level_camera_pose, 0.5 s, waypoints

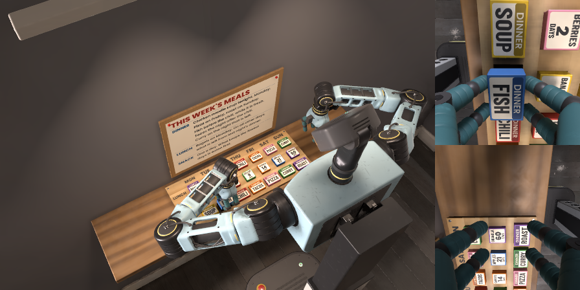R 346 1307 977, 0 100 0, 49 0 -87, 43, tips 19 -29 131, 19 30 131, -19 30 131, -19 -30 131. L -4 1409 737, 0 100 0, -49 0 87, 34, tips 19 24 130, 19 -26 131, -19 -26 131, -19 24 131. Base. Camera 1461, -2 82 58, 100 3 0
R587827494500600500549500413043t500500500i500500500m500500500r500500500 L499852434500600500451500587034t500500500i500500500m500500500r500500500 B500500500

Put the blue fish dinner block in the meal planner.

L499858435499600499452500588019t500485496i500526491m500526490r500477491
